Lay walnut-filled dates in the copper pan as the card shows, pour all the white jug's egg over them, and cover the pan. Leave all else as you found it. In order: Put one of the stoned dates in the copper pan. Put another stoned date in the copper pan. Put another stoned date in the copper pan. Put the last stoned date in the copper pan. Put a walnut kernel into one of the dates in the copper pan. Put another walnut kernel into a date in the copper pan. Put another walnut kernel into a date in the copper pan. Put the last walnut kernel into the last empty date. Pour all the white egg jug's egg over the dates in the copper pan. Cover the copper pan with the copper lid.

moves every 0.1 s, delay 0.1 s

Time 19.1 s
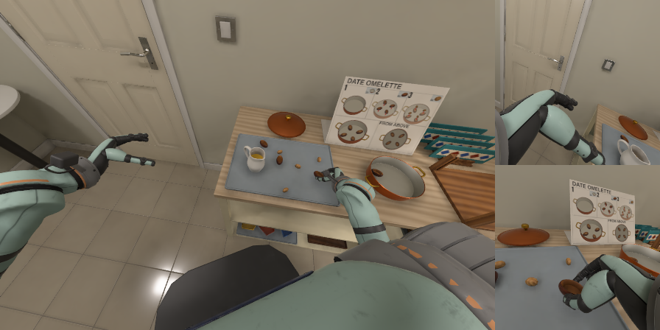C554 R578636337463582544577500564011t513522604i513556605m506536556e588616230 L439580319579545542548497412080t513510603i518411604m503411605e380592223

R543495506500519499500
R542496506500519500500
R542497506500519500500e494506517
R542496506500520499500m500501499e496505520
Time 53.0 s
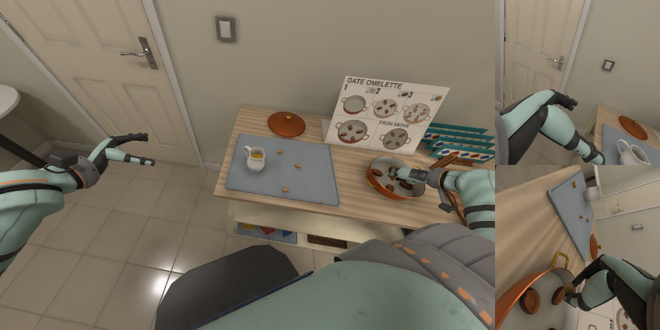C554 R646630330528586543416500555006t513525604i514549606m505538553e619590238 L439580319579545542548497412080t513510603i518411604m503411605e379592223

R510505493500501500500
R504505496500501500500m500499502
R501502498
hold
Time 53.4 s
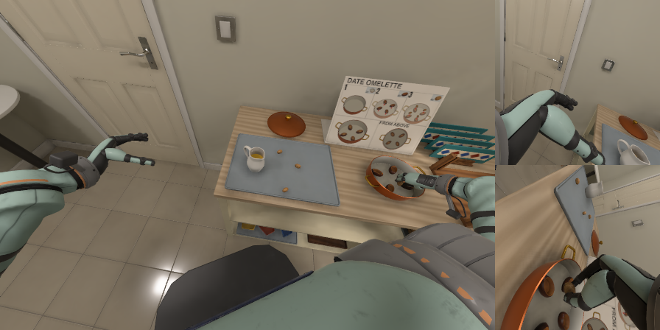C554 R650633328528586542417500556006t513525604i514549606m505537555e618590238 L439580319579545542548497412080t513510603i518411604m503411605e379592223

hold
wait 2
R499506500500503500500
R498514501500506500500
R499516501500505500500
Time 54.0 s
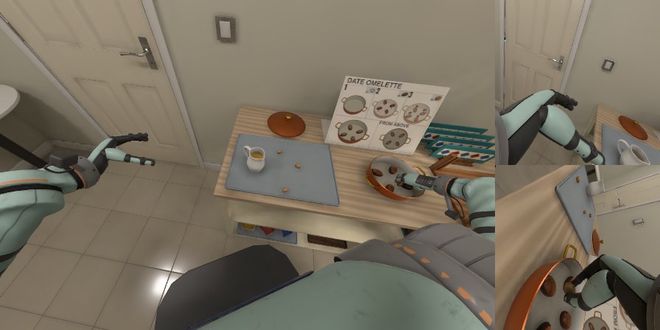C554 R650635328530586541419500559006t513524604i514549606m505537556e617592239 L439580319579545542548497412080t513510603i518411604m503411605e379592223

R499515500
R499511499
R499506499
R500502499
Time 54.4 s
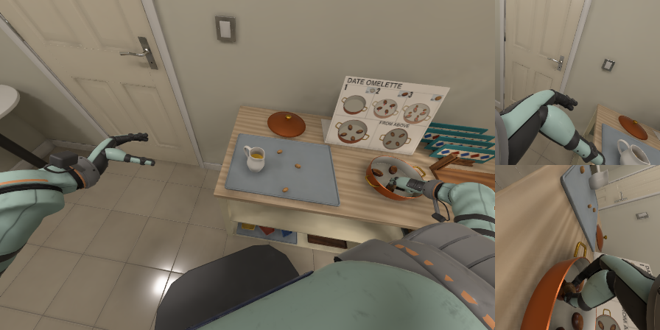C554 R650641328531586540421500561006t513524604i514549606m505537556e616595239 L439580319579545542548497412080t513510603i518411604m503411605e379592223

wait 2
R499498499
hold
Rt500503499i500497499
Rt500499500i500499500
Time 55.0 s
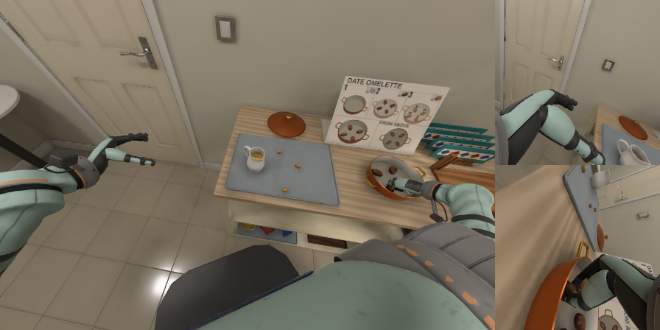C554 R650642328531586540421500561006t513524604i514549606m505537556e615595240 L439580319579545542548497412080t513510603i518411604m503411605e379592223

Ri500501500
Rt500498500i500502500
Rt500498500i500503500
Rt500497500i500503500
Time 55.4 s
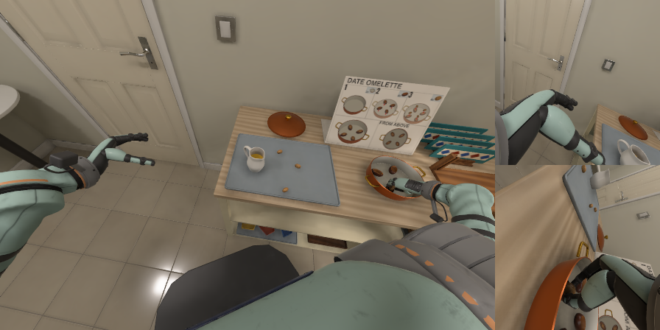C554 R650642328531586540421500561008t512522605i513551606m505537556e615595240 L439580319579545542548497412080t513510603i518411604m503411605e379592223

Rt500494500i499509500m500500502
Rt500496500i499508499m500501503
Rt500499500m500500503
Ri500502499m500501503
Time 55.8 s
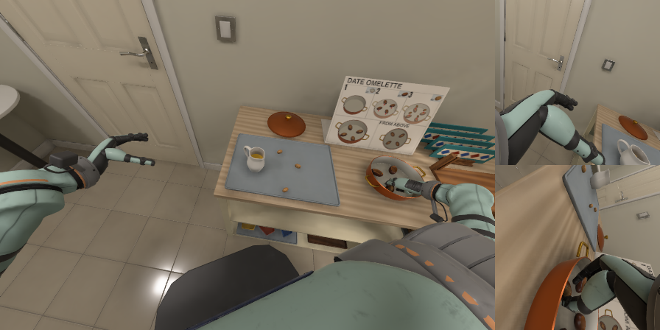C554 R650642328531586540421500561017t512518605i513559605m505537558e615595240 L439580319579545542548497412080t513510603i518411604m503411605e379592223

Rm500500502
Rm500500502
R499494499m500500502
R496486499
R488481499499501500500
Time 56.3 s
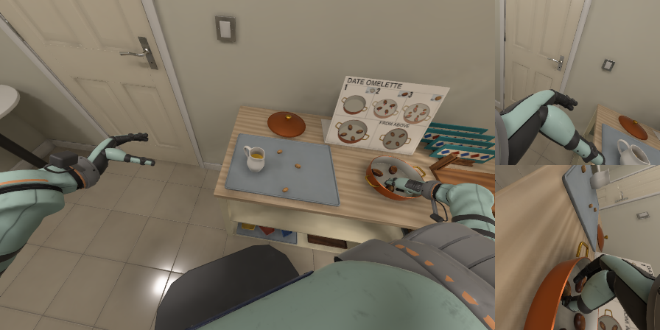C554 R650642328531586540421500561016t512519605i513559605m505537561e615595239 L439580319579545542548497412080t513510603i518411604m503411605e379592223

R476482499498502502500m500500501
R464486499494503505500
R455491500490504509500
R450494500488506511500
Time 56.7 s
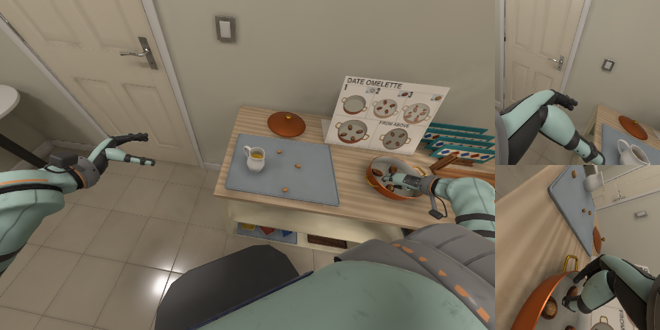C554 R640635328530589535423501564016t512519605i513559605m505537562e617591234 L439580319579545542548497412080t513510603i518411604m503411605e379592223

R449496500487506512500e506491503
R448497500488506513500e506492507
R448497501488506513500e506493510
R449498500488506514500
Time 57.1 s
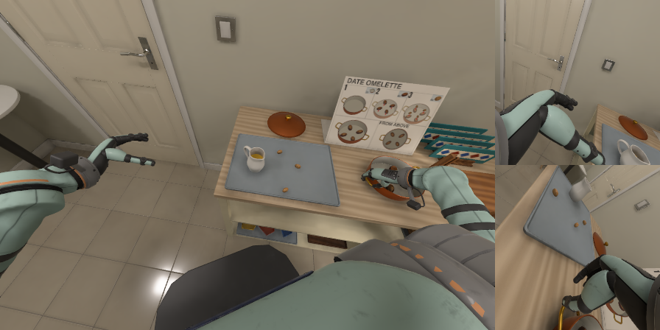C554 R618634328516597516429500571016t512519605i513559605m505537562e620587235 L439580319579545542548497412080t513510603i518411604m503411605e379592223

R449497500488507514500
R449497500489507514500
R449498500489506514500
R449498500489506515500
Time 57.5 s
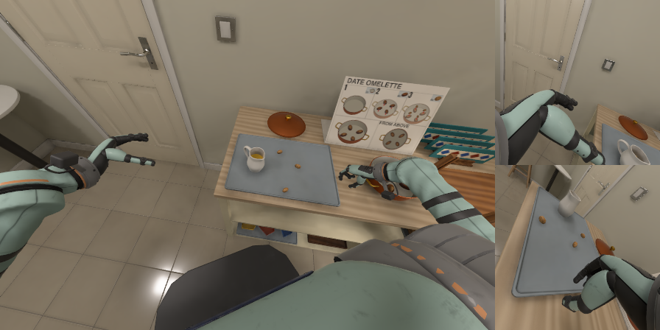C554 R595634328498600498437500578016t512519605i513559605m505537562e622585241 L439580319579545542548497412080t513510603i518411604m503411605e379592223

R449497500490506515500e496509517
R450498500490507515500e493513515
R449498499490507515500e491515515
R451500499492506515500
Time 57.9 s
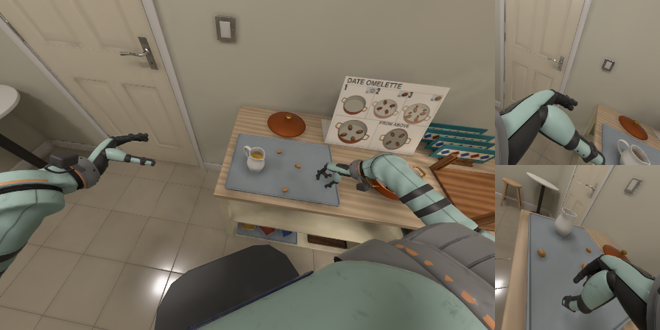C554 R572634328475596484445500583016t512519605i513559605m505537562e621588248 L439580319579545542548497412080t513510603i518411604m503411605e379592223

R454503499493505514500
R460508498494504510500
R467513497497503505500
R476516496
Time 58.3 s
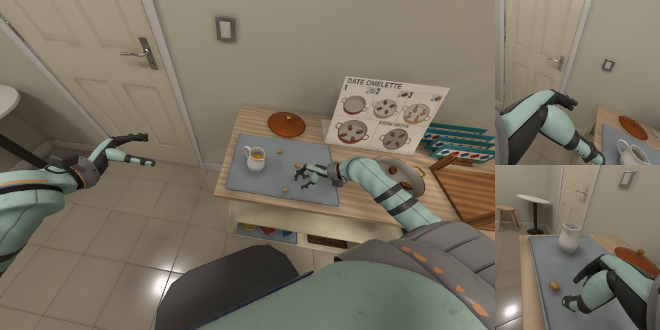C554 R552636328457587476452500588016t512519605i513559605m505537562e616595253 L439580319579545542548497412080t513510603i518411604m503411605e379592223

R484517496500500501500
R491516497e488514497
R496513498
R498507498
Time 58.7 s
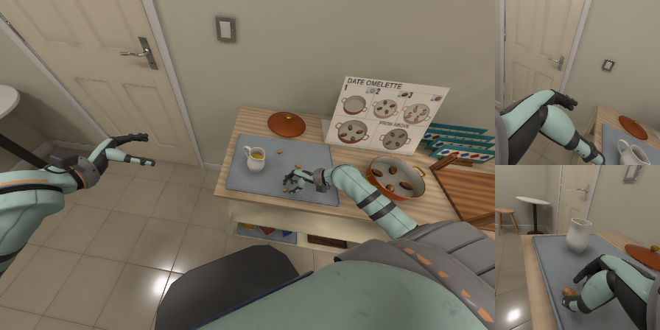C554 R544643326454586475453500588016t512519605i513559605m505537562e610602253 L439580319579545542548497412080t513510603i518411604m503411605e380592223

R499502498
hold
hold
hold
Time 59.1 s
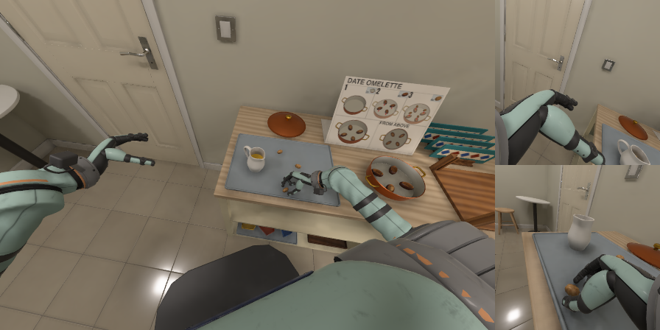C554 R543646326455586475453500588016t512519605i513559605m505537562e609603252 L439580319579545542548497412080t513510603i518411604m503411605e379592223

Rt501505500i500496500
hold
Rt500505500
Rt500505500i500496500
hold
Rt500504500i500496500
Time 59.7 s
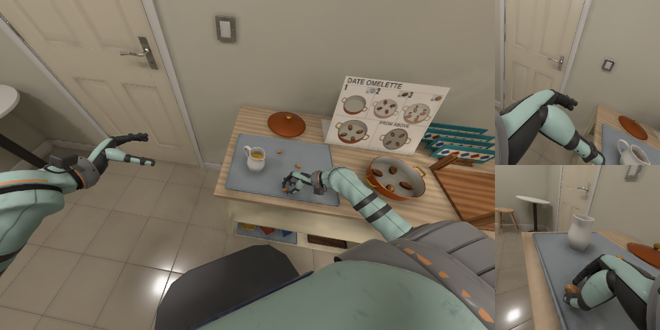C554 R543646326455586475453500588009t513524605i513555605m505537562e609603252 L439580319579545542548497412080t513510603i518411604m503411605e379592223

Rt500505500i500496500
Rt500501500i500499500
Rt500504499i500497499
Rt500508497i501493497m500500497
R501494500t500510497i501491497
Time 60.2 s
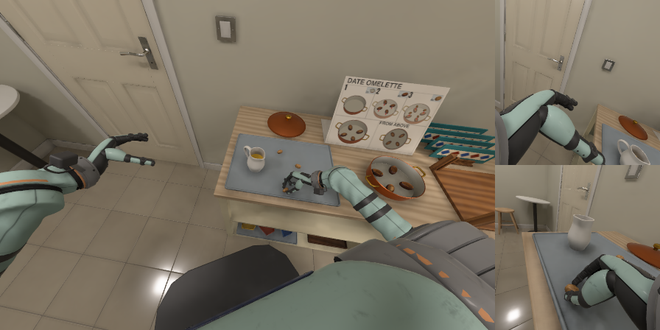C554 R543645326455586475453500588005t513527605i513553605m505537562e609603252 L439580319579545542548497412080t513510603i518411604m503411605e379592223

R502485500t501510497i502490498
R509479501500502500500i501491498m500500497
R521477503500505500500t501510497
R533480505500509501500i501491497m500500497
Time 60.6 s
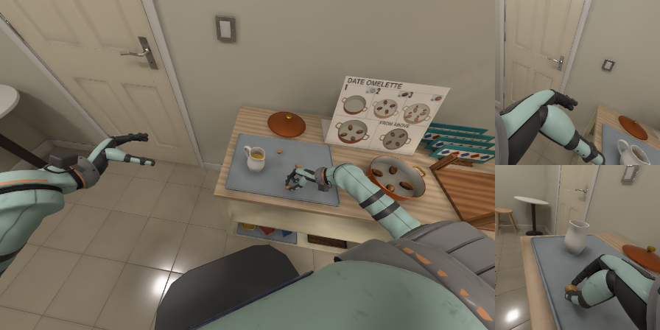C554 R546639327454586476455500589003t513528604i513552605m506537558e612600253 L439580318579545542548497412080t513510603i518411604m503411605e380592223

R544486508500513501500t501511497e510487482
R551491509500516500500m500500498e507490480
R553494509500516500500m500500498e506491482
R554495510501517500500i501490497m500500498
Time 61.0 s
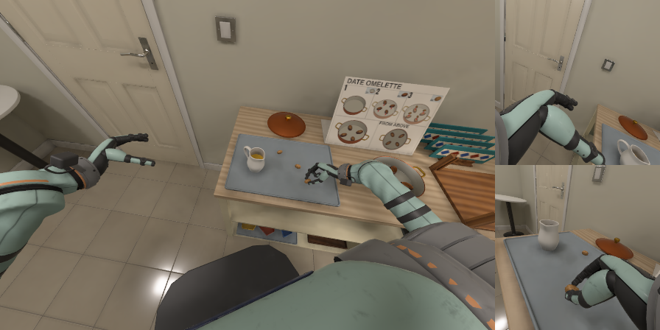C554 R566634331450585486473500596003t513529605i513552605m506537556e617594246 L439580319579545542548497412080t513510603i518411604m503411605e379592223

R554495511501517499500
R554496510500517499500t501506498i501494498m500501498
R554496509500517500500
R543496507500514500500t499499502i499501502m500499509e501498496
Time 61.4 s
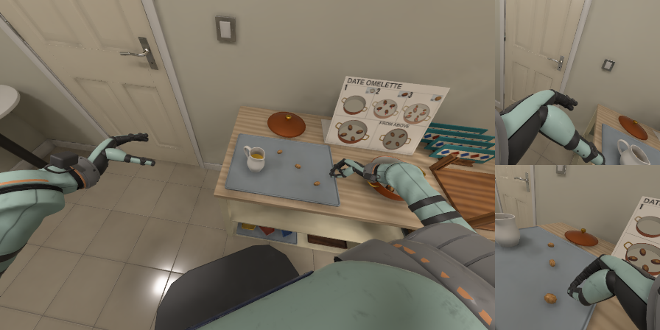C554 R589632336448585499498500600000t513536603i514545603m506538553e619590241 L439580319579545542548497412080t513510603i518411604m503411605e379592223

R521498503500507499500
Rt500501502i500500502
Ri501496500
R499498499t500502499i500498499
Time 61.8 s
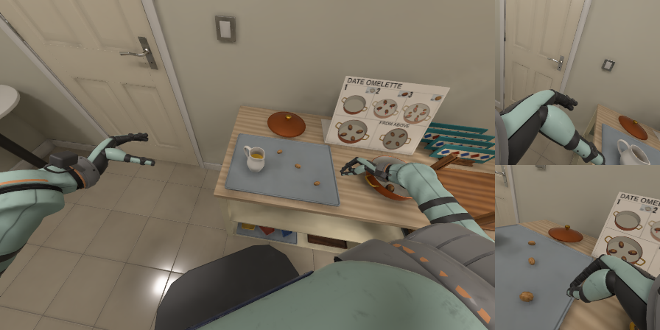C554 R598632338448586504507500600000t513535605i514546606m506536562e619589240 L439580319579545542548497412080t513510603i518411604m503411605e379592223

R499493499t500499499i500500499
R499486498t500492500i499507500
R492485497500497499500t500486500i499513500
R483489496500492498500t500485500i499513500
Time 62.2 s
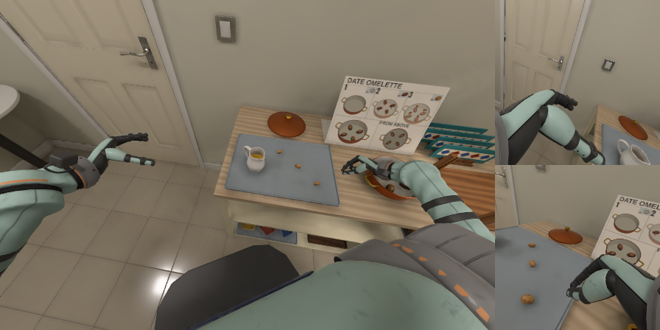C554 R597629337449586504507500600000t513532605i513548605m506536563e620588239 L439580319579545542548497412080t513510603i518411604m503411605e379592223

R477497496500488497500
R475504495500486496500
R477508495500488497500t500498500
R481510496501491498500
